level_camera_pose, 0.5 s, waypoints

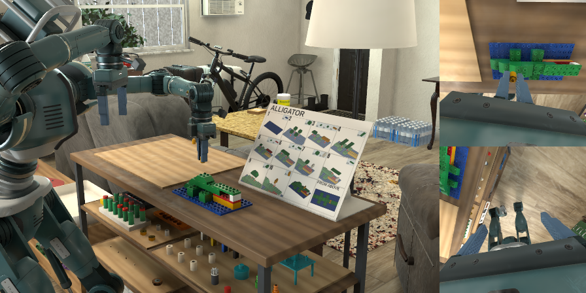R -274 263 1242, 0 100 0, -18 0 -98, 110. L -61 466 1529, -1 100 1, 45 1 -90, 14. Base. Camera 590, 0 27 96, 100 1 0
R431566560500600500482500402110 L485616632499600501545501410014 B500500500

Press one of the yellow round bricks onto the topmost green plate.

L500620612499600500562501421000
